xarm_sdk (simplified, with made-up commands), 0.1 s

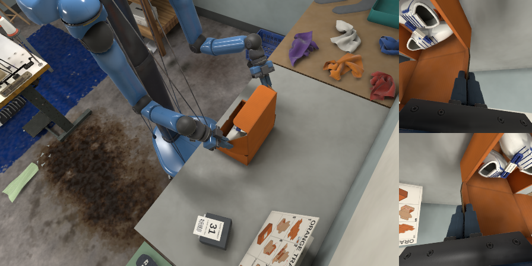R 573 -158 1042, 57 38 -73, -57 82 -1, 7. L 568 178 1044, 59 -36 -72, 54 84 3, 7. Base. Camera 901 -555 2030, -41 32 -85, 79 59 -15
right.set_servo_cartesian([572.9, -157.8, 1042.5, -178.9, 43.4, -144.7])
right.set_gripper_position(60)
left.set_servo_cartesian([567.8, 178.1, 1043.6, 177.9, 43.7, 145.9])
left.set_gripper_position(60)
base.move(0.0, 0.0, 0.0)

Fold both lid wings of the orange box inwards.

right.set_servo_cartesian([565.0, -146.1, 1042.2, -179.1, 43.7, -153.8])
right.set_gripper_position(0)
left.set_servo_cartesian([560.3, 166.1, 1042.9, 178.6, 43.7, 155.4])
left.set_gripper_position(0)
base.move(0.0, -0.1, 0.0)
